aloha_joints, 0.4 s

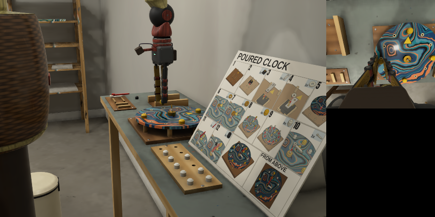R joints -8 38 42 80 0 19 9, 576 75 85, 0 0 -100, -1 -100 0, 17. Torso joints 472. Base. Camera 200 -1029 369, 31 91 -27, 95 -32 -1
[-0.136, 0.655, 0.736, 1.403, -0.005, 0.338, 0.152, 0.13, 0.472, 0.000, 0.000, 0.000]

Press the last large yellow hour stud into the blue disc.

[-0.132, 0.655, 0.737, 1.403, -0.005, 0.338, 0.149, 0.00, 0.472, 0.000, 0.000, 0.000]
